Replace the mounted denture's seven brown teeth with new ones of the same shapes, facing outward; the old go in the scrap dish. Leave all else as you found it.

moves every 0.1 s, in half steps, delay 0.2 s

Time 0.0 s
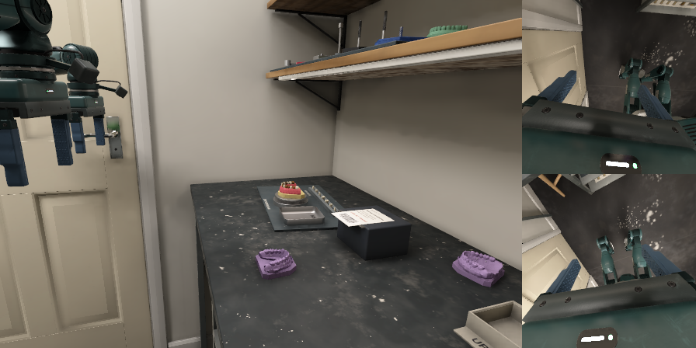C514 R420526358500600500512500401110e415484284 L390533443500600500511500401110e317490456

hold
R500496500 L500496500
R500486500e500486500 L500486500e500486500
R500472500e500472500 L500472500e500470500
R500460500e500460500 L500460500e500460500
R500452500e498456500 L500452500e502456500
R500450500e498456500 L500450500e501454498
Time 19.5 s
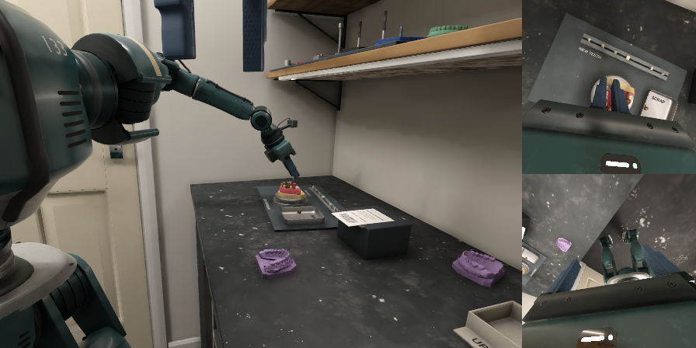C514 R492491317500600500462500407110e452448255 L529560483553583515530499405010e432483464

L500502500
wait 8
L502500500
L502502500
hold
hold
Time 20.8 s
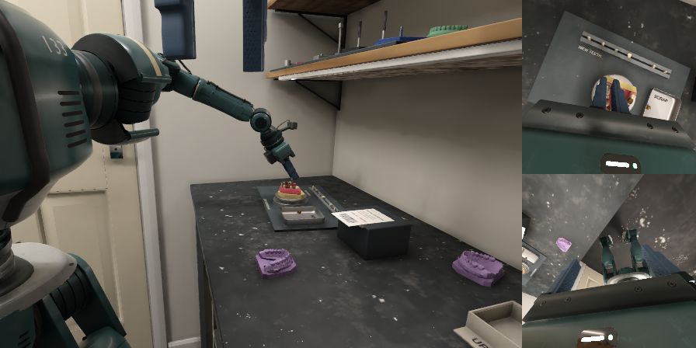C514 R492491317500600500462500407110e452448255 L529561483552584515529499404010e432483464

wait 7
L500502500
L500504500
L500506500
L500508500
L502508500
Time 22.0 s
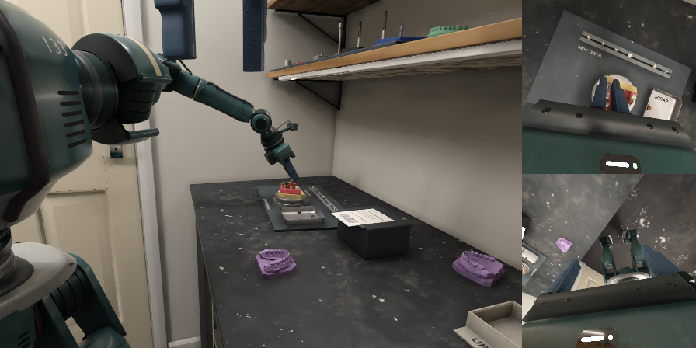C514 R492491317500600500462500407110e452448255 L529562483552584515529499404010e433484464

L502508500
L500508500
hold
L500502500
L500502500
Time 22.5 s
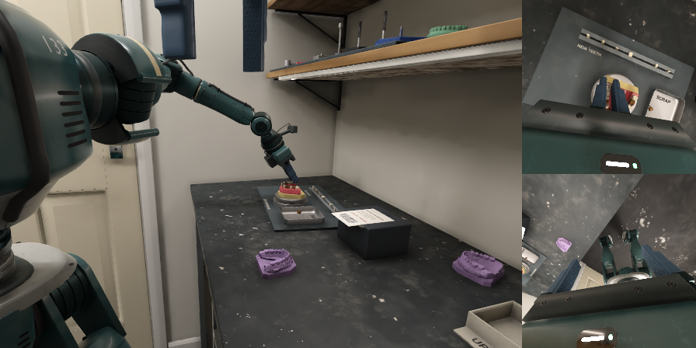C514 R492491317500600500462500407110e452448255 L529564483552584515529499404010e434484464

hold
hold
L500502500500500500505
hold
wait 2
L500496500
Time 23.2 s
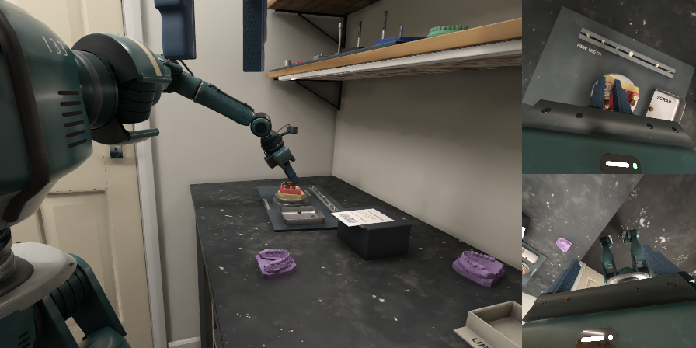C514 R492491317500600500462500407110e452448255 L529564483552584515529499404015e434484464

L500492500
L500488500500498500500
L498484499500496498500
L491486498501490496497
L485490495504482491500e476494495
L480492494505476488500e470500495
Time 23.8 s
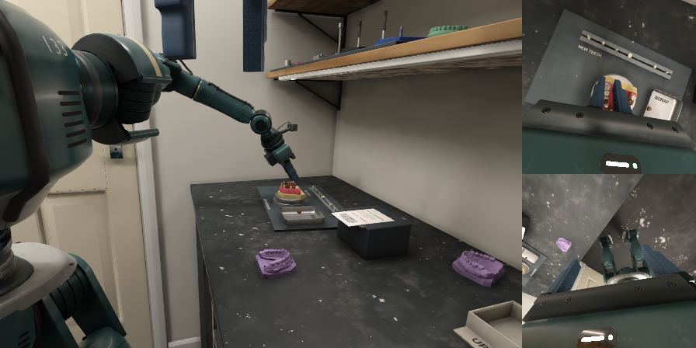C514 R492491317500600500462500407110e452448255 L529561483553583516531499405015e432482464

L477496491507474486500e464512496
L480500493505478488500
L486504495504484491500
L493506498503490495500
L498502499
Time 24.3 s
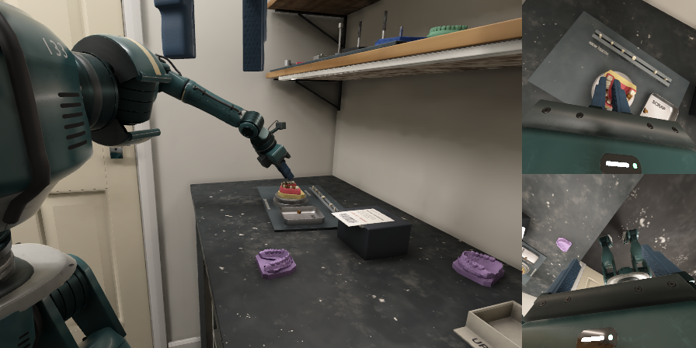C514 R492491317500600500462500407110e452449255 L524560481556576531550499413012e424486463

hold
hold
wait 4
L500502500
L500504500
L500506500
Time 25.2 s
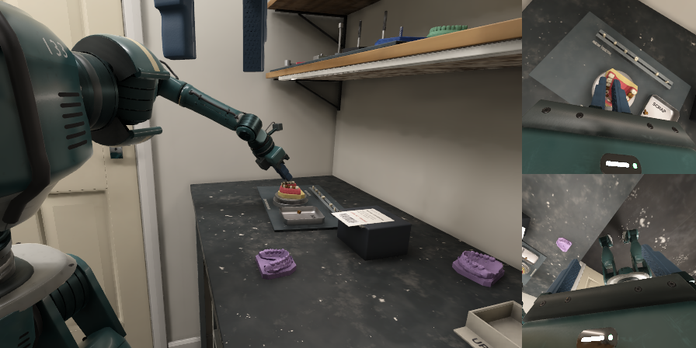C514 R492491317500600500462500407110e452449255 L523560481557575534552499415012e424487463

L500508500
L500508500
L500508500
L500508500
hold
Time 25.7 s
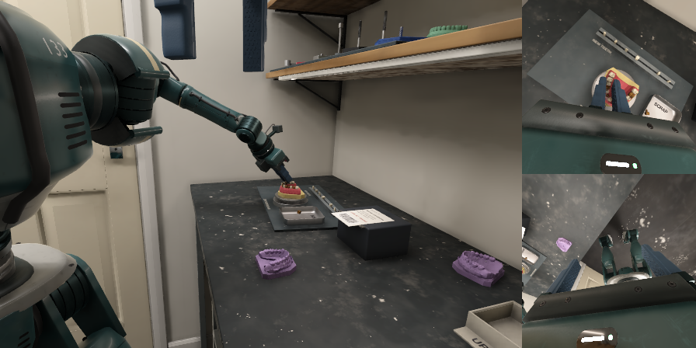C514 R492491317500600500462500407110e452449255 L523562481557575534552499415012e424488463

hold
L500500500500500500497
hold
L500500500500500500497
hold
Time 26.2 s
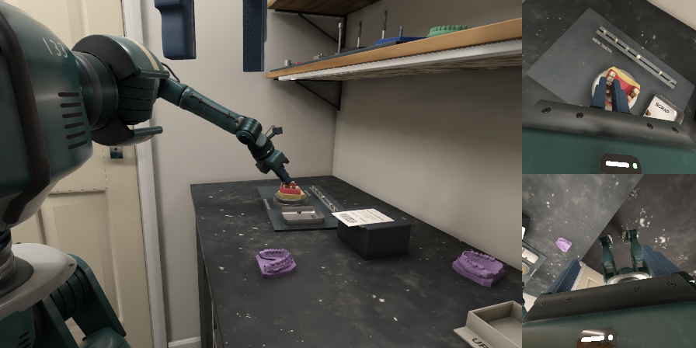C514 R492491317500600500462500407110e452449255 L523563481557575534552499415009e424488463

hold
hold
L500496500
L500490500
L500482500
L500478498500498500500
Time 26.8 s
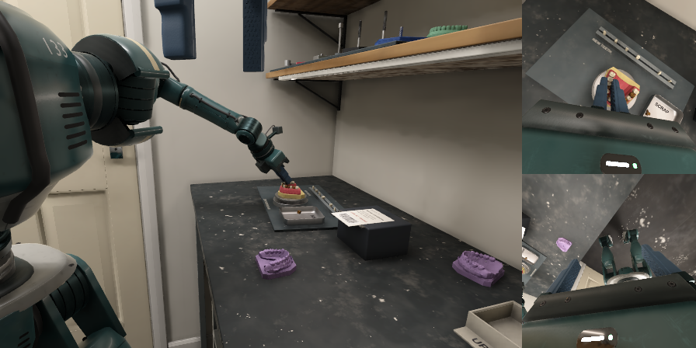C514 R492491317500600500462500407110e452449255 L523562481557575534552499415008e424487463

L502476489498494500500
L503476477497490503500
L506484455494482508500
L509494434491474513500
L509512418489466515500
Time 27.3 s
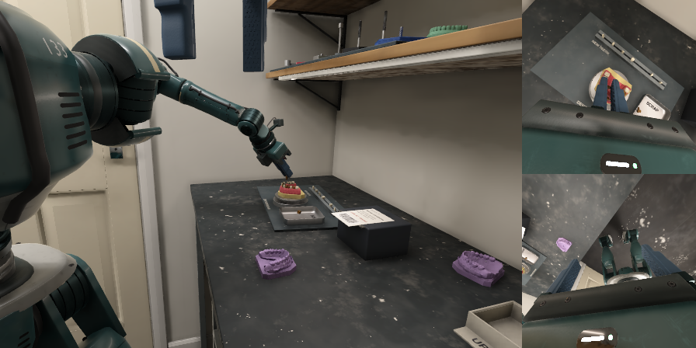C514 R492491317500600500462500407110e452449255 L523556476552578536559498419008e425486463

L509528407487460513500
L510536405484460512500
L509540407482462512500
L506544421486466510500
L504544437489474507500
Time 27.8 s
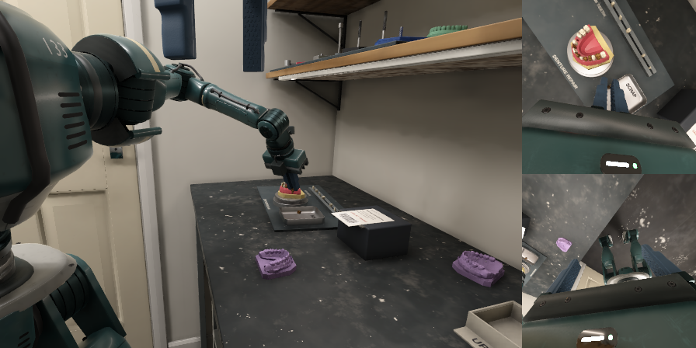C514 R492491317500600500462500407110e452449255 L525563451528588538583498445008e447491465

L503538462493484504500
L500532484495492503500
L499526496
L501516498
L502508500
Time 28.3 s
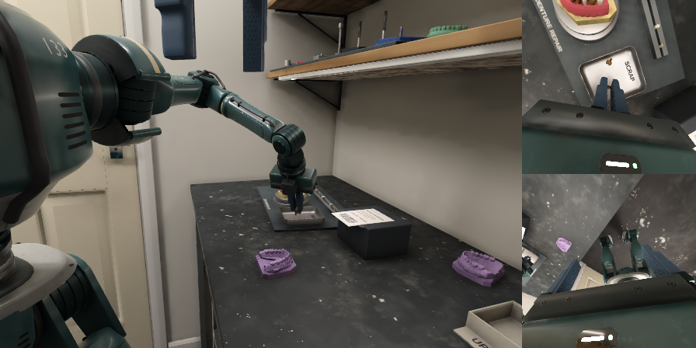C514 R492491317500600500462500407110e452449255 L526573442518592536590499457008e459494463

hold
L498500500
hold
L500500500500500500504
hold
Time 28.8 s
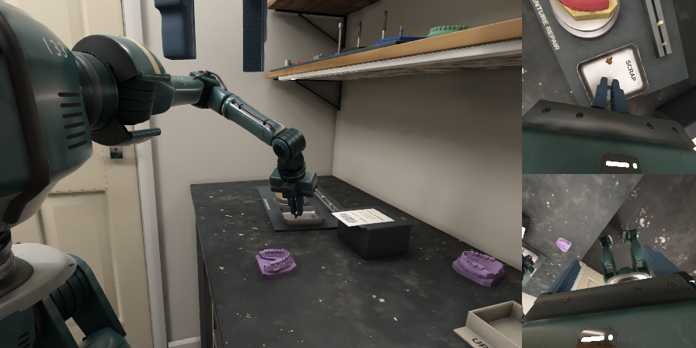C514 R492491317500600500462500407110e452449255 L526574442519592536590498457008e459494463

L500498502
L504494509502496500500
L509490520503494497500
L515484538505490497500
L521476555507484496500
